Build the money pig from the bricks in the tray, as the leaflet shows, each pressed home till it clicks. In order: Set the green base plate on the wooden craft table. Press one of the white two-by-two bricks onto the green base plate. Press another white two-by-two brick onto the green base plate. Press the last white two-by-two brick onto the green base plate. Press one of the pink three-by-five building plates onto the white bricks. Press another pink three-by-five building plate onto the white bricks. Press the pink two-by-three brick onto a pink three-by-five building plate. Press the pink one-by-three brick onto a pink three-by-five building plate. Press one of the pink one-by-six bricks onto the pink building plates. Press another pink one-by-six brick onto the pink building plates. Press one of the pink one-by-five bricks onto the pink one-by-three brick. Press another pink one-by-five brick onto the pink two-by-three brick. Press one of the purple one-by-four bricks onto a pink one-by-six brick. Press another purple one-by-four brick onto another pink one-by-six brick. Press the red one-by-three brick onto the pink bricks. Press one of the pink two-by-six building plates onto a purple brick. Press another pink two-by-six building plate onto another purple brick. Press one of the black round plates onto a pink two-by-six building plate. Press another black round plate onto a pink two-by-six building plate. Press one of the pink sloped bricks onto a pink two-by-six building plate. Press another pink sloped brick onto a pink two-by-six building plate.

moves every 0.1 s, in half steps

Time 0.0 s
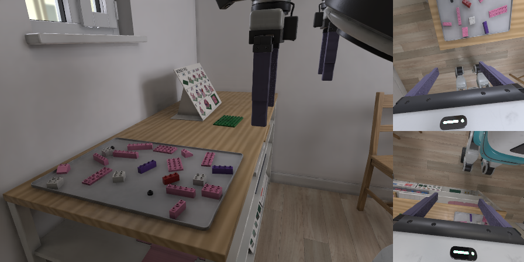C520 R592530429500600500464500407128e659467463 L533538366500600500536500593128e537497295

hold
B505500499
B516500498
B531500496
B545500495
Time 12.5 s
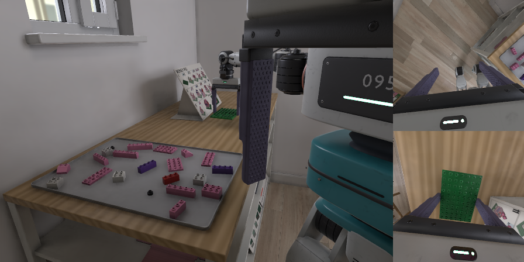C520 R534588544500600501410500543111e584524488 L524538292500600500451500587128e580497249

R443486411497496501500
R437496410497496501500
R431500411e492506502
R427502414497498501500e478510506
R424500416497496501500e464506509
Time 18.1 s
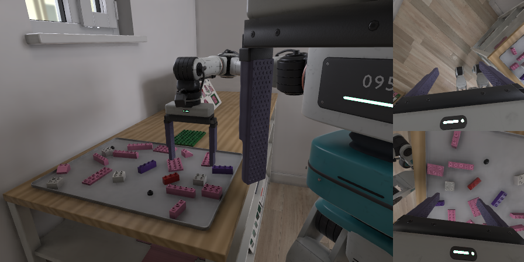C520 R495588415500600501407500536118e528524481 L524538292500600500451500587128e580497249

R529512454
R518516469
R511516481
R505510491
R501504498
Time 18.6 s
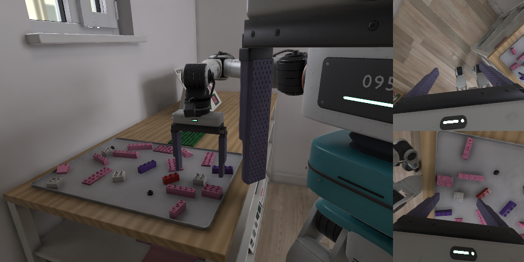C520 R501591406500600500407500536118e522525478 L524538292500600500452500587128e580497249

R500500500
hold
R500500500500498500460
R500500500500498500460
R500500500500500500460
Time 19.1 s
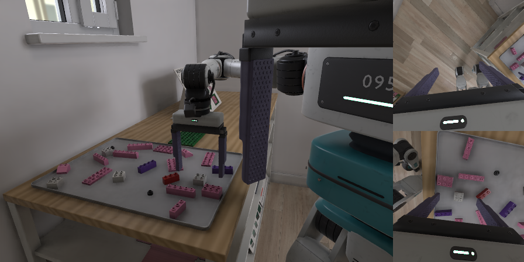C520 R501592406500600500406500535117e522525478 L524538292500600500451500587128e580497249

hold
R500500500500500500460
R500500500500500500465
hold
hold
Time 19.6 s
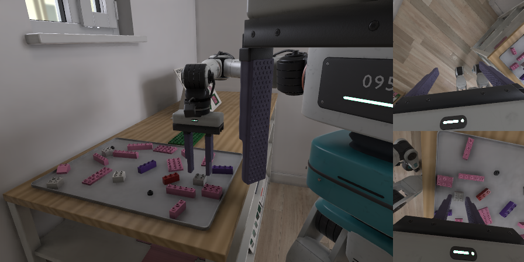C520 R501592406500600500406500535043e522525478 L524538292500600500451500587128e580497249

hold
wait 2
R500510500500496500500
R500522500500492500500
R500526500500494500500
R500524500
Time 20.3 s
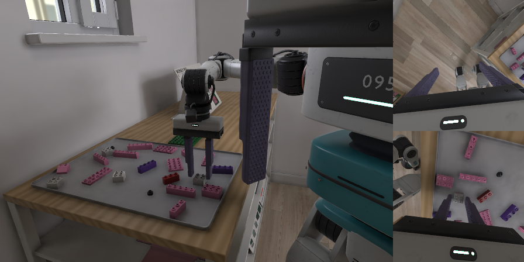C520 R501595406500600500405500532043e522526478 L524538292500600500451500587128e580497249

R501518498
R500512500
hold
hold
hold
R498500499500500500460
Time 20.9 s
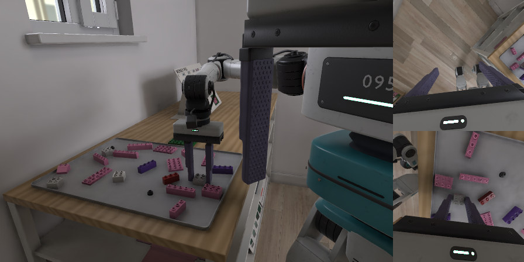C520 R501598406500600500405500532043e522526477 L524538292500600500451500587128e580497249

R498500499500500500460
R500500500500500500460
hold
R500500500500500500490
R500500500500500500490
R500500500500500500490
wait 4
R500472500
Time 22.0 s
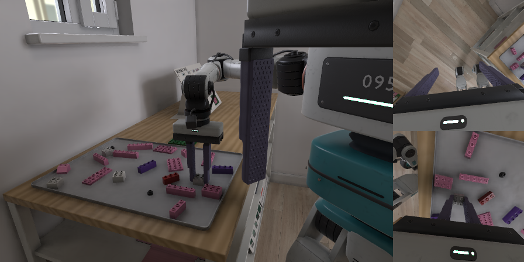C520 R501598406500600500405500532031e522526477 L524538292500600500451500587128e580497249

R499444502
R494450515
R484468532
R473480554
R464484574500502500500e554498531
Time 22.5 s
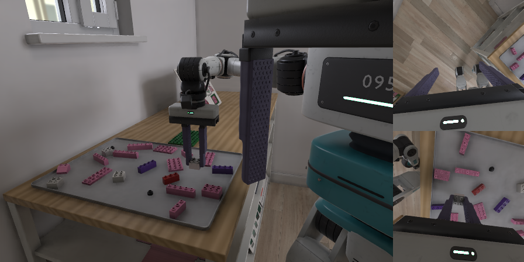C520 R498588410500600500405500531031e528524481 L524538292500600500451500587128e580497249

R462490589e562502533
R462496601e565504528
R467500605502502501500
R474500609
R481500609502502501500
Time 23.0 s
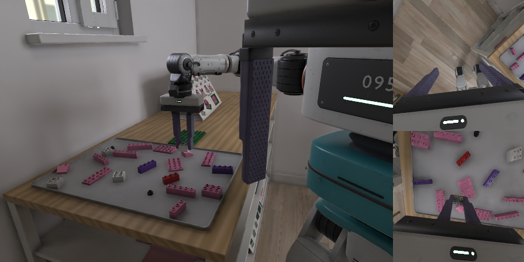C520 R488586440500600499406500533031e546524488 L524538292500600500451500587128e580497249

R487500610e553502512
R494500610e552504510
R500502608502502501500e547500506
R505506600e539498504
R509512588503502499500e533500503
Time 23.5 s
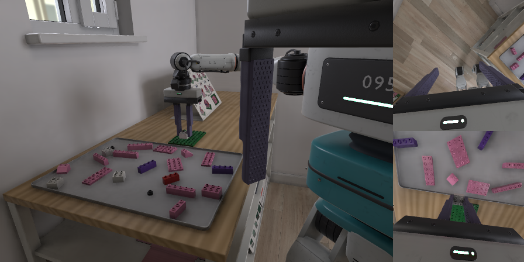C520 R487586467500600499406500534031e560524490 L524538292500600500451500587128e580497249

R511516573
R509518556
R507518536
R504520521502502501500
R502524508
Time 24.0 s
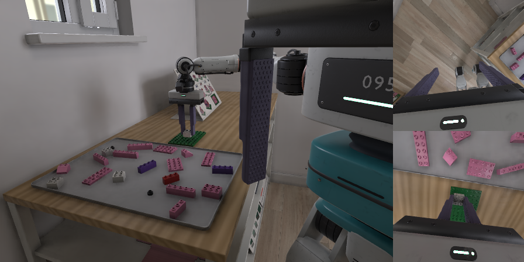C520 R490592484500600500407500535031e565524491 L524538292500600500451500587128e580497249

R499528502
R500518500
hold
hold
hold
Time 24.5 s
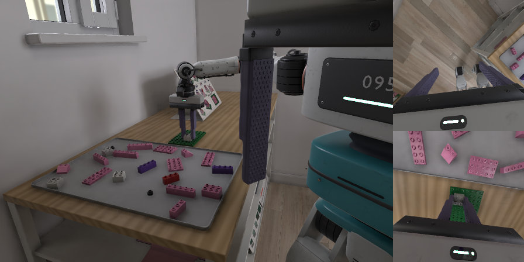C520 R490595484500600501407500536031e565524491 L524538292500600500451500587128e580497249

R498502499
R498504499
R498506499
R500508500
R500516500
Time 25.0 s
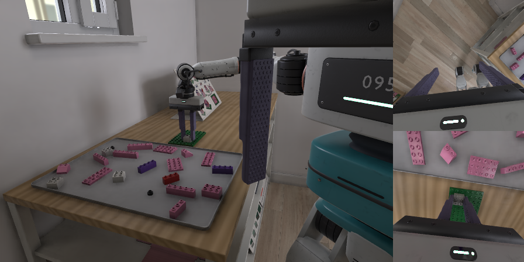C520 R490597484500600501407500536031e564524491 L524538292500600500451500587128e580497249

R500522500e502506501
R500526500e497510501
R502524501
R502518501
R502512501
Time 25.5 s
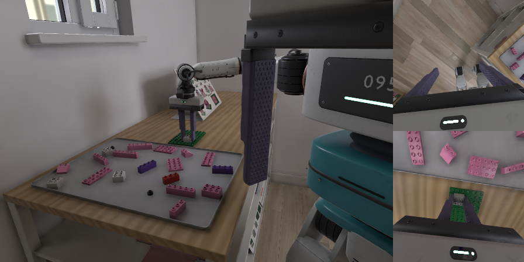C520 R490597484500600501407499536031e564525491 L524538291500600500451500587128e580497249

R500510500
hold
hold
hold
R502516501
R502526501
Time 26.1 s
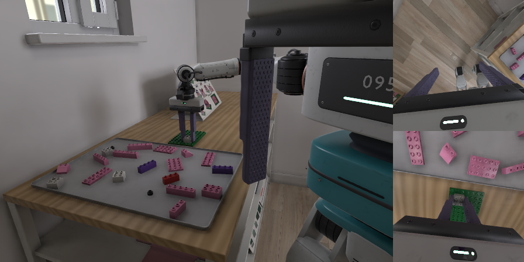C520 R490598484500600501407499536031e564525491 L524538291500600500451500587128e580497249

R502526501
hold
R502514501
R502502501
R502500501
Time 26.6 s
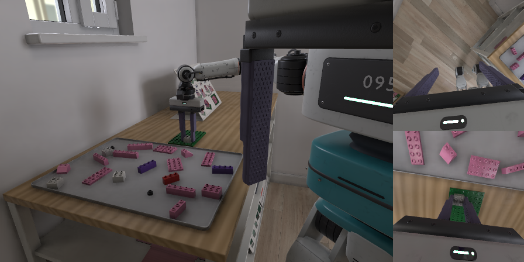C520 R490598484500600500407499536031e565525491 L524538292500600500451500587128e580497249

hold
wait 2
R500500500500500500515
R500500500500500500511
hold
hold
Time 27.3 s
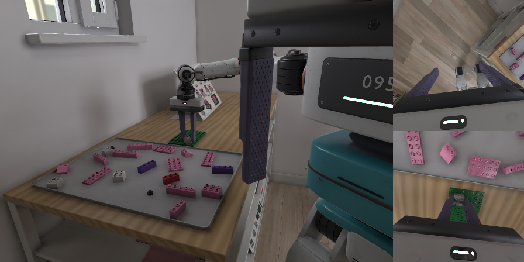C520 R490598484500600501407499536041e565525491 L524538292500600500451500587128e580497249

hold
hold
R500496500
R500476500
R497454498500498500500e496502500
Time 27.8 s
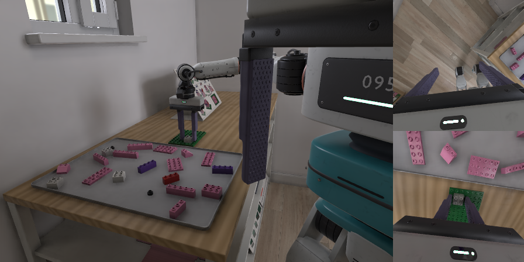C520 R490597484500600501407499536042e565524491 L524538292500600500451500587128e580497249

R484456495501490498500
R467470490504480498500
R446480482505470499500
R428484477505464499500
R411490469507462500500
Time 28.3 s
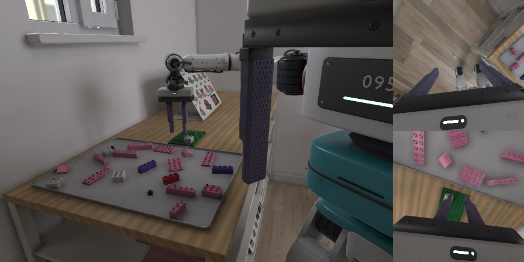C520 R480588481500600503402500518042e552524489 L524538292500600500451500587128e580497249

R402496466509460501500
R397498466509460501500
R396498468506462501500
R396500468506462501500
R396500465507462504500
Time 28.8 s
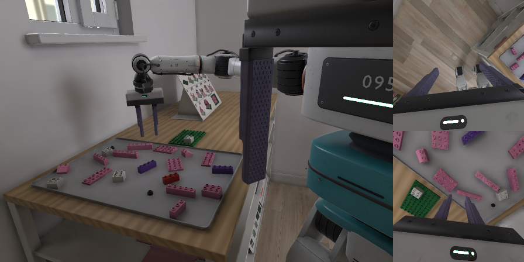C520 R450586471499600510403501477042e525525479 L524538292500600500451500587128e580497249

R396500465509460505500
R396502468509460505500e424502435
R404504470508462507500e434496434 Le503498499
R414508473508462507500
R427510478506462506500
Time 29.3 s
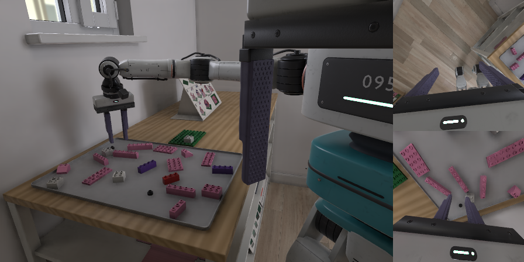C520 R424588462491599514418501443042e504526461 L524538292500600500451500587128e581496249

R442514485506466506500
R463516492503476506500
R479514497501484505500
R488508500502492504500
R496504500
